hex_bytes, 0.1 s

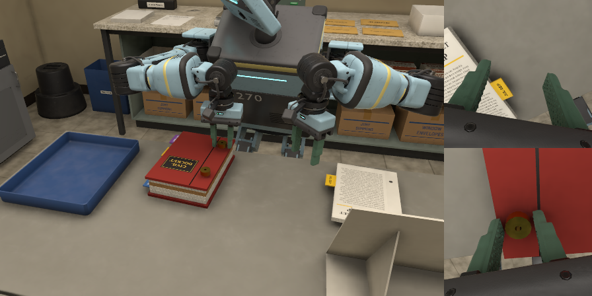R -3 550 903, 0 100 0, -98 0 19, 34. L 202 489 753, 0 100 0, -51 0 86, 60. Base. Camera 632, 0 53 85, 100 1 0

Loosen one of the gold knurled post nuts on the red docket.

8037F78068007FAA9FB098028017FB800800800746800800800
